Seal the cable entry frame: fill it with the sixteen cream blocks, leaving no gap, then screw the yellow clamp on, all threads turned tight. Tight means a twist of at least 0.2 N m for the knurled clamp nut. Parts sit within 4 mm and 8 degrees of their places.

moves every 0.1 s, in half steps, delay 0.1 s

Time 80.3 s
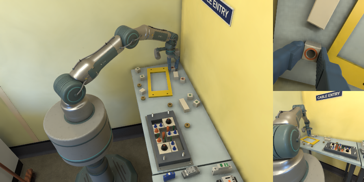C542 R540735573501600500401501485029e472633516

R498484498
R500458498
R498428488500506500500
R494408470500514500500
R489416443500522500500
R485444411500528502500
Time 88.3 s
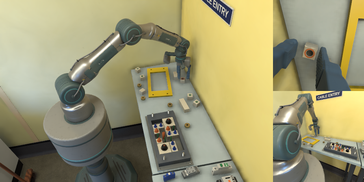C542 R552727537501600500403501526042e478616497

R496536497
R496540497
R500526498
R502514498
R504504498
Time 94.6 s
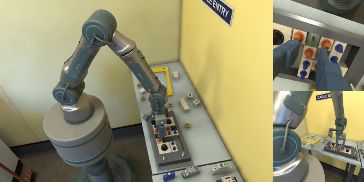C542 R509725428501600501486499599037e457582440

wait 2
R494482515500496500500
R490470532500490500504
R484470565500480500500
R480484593500472500500
R476494616500464500500
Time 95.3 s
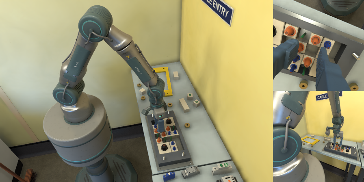C542 R506721440501600501474499597041e453578447

R473498622500458500500
R471498625500454500500
R471498625502450500500
R471498625502448500500
R474498626502448500500
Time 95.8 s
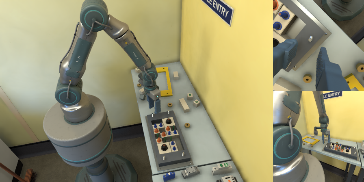C542 R499721472501600500437501578041e450576463

R474498626502446500500
R474498626502444502500
R474498626502444502500
R474498626502444500500
R471498625502444500500
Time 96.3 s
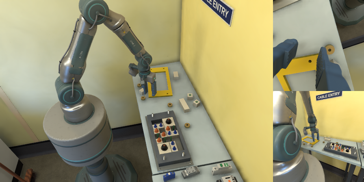C542 R493721504501600500408501540041e446578480

R473498624502446500500
R476498626502448500500
R474500626502452502500
R474498626502454502500
R475500624502458500500
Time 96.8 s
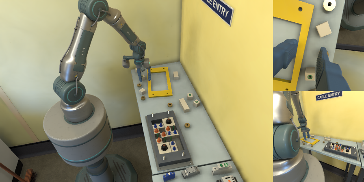C542 R486721536501600499400500496041e443582496

R477506618502462500500
R479516605502470500500
R484528579502482502500
R490534550
R495524523
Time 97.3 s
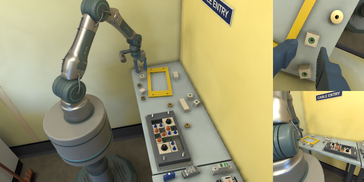C542 R481726560500600499403500474041e442591510

hold
hold
hold
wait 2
R501498496
hold
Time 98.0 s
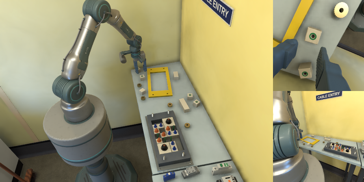C542 R481728561500600500403500475041e442592511

R501498496
hold
hold
hold
R500518498
R500536498500502500500
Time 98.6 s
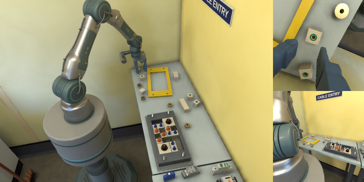C542 R481729561500600500403500475041e443593512

R500540498500504500500
R500524500
R502512498
R504504498502500500460
R504500498
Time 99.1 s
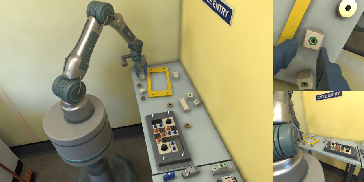C542 R482736561500600500403500476041e445597514

R502498498
hold
hold
hold
R500494498
R500472498
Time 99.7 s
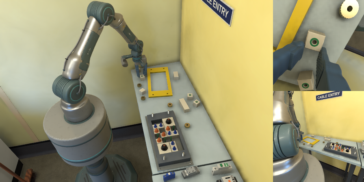C542 R482736561500600501403500476029e445597514

R499446496500502500500
R506418481500510500500
R513408460500520500500
R529428426500530500500
R541462396498538500500
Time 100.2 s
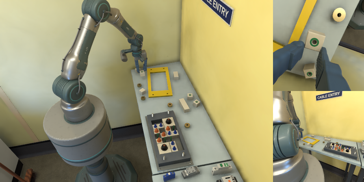C542 R484719556501600501401501486029e441586503

R549488379498544500500
R551496375498548500500
R548498373498552500500
R548498373498554500500
R551498375498556500500
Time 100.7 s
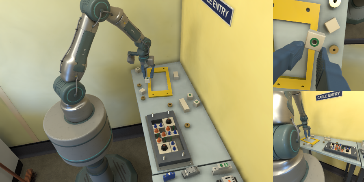C542 R497717526500600501404499527029e447581487

R551498375498556500500
R551498375498558498500
R549498375498558498500
R549500375498558500500
R549500377500556500500
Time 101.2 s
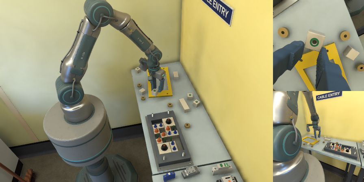C542 R510717494500600501429499570029e454580471

R549500377500554498500
R549498375498552498500
R551498375498548500500
R551500377498544500500
R549502381498538498500
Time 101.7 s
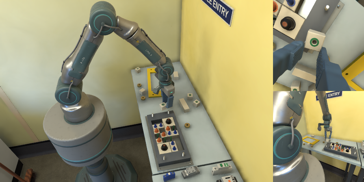C542 R523717463500600502467498594029e460583456

R544504390498532498500
R535508411498520498500
R524512436
R514508466
hold
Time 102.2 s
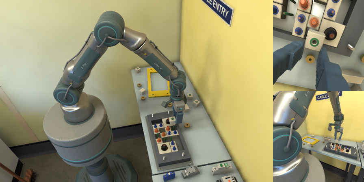C542 R533719440500600502486498599029e466588446

hold
hold
hold
hold
R496498502
hold
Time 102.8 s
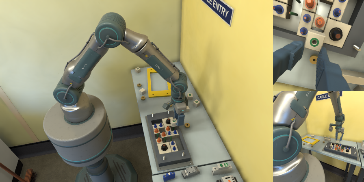C542 R533719439501600501486499599029e466588446

hold
hold
R496516502
R496532501
R496540501
R498534500
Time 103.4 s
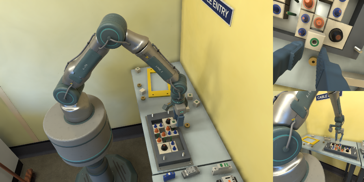C542 R533724439501600501486499599029e469590446

R496526501
R496520501
R498514500
R498510502500500500510
R499504504500500500508
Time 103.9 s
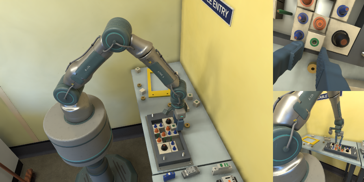C542 R533730439501600501486499599029e472593445

R497498504
hold
hold
hold
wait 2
R498474502
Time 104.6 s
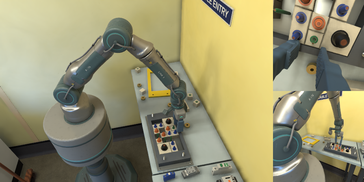C542 R533731440501600501486499599037e472593445

R501450504
R506446513500496498500
R516460528500492500504
R533478552500484500500
R548490573500476500500
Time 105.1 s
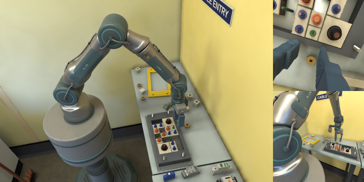C542 R534722442501600501483499599038e468589447

R555496586500468500500
R555498588498464500500
R557496587498464498500
R556498590500464498500
R555506588500468500500
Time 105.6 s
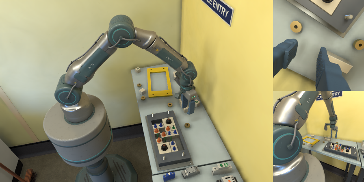C542 R550721465501600500454500589041e476598461

R551516580500472500500
R538528562502480498500
R523532539502488498500
R510522517
R503506506
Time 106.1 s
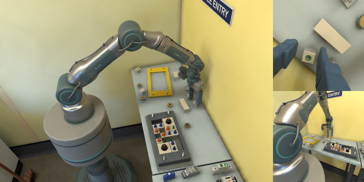C542 R560727481500600500438500579041e483609468

hold
hold
hold
R498518500
R496536501
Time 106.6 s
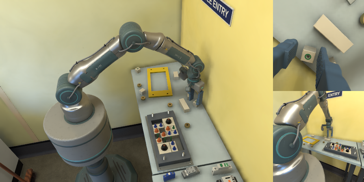C542 R561727482501600500438500579041e483609468

R496540501
R498526500
R500512498
R499504496
R499500496
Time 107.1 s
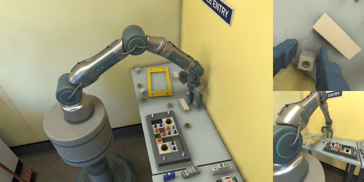C542 R561735481501600500439500579041e486613468

hold
R498498500
R498498500500500500460
hold
hold
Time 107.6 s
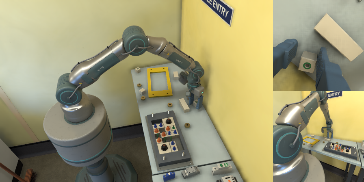C542 R561736481501600500439500579034e486614468

hold
R496492502
R496470502
R496444499
R487418490500506500500
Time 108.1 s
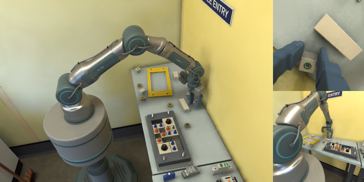C542 R561734481501600500439500579029e485612468

R471410475500510500500
R444430455500516500500
R421462437500518500500
R410486427500520502500
R408494423500522502500
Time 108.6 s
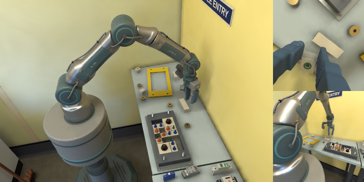C542 R551717472502600501447500585029e474596463

R408496423500524502500
R406496425498524502500
R408496425498524502500
R408498425500524502500
R408498425500524500500
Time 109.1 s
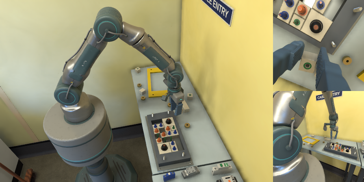C542 R526717450501600501467499594029e460582450

R408498425500522500500
R408498427498520502500
R412500428498516502500
R428506441498512500500
R446512456
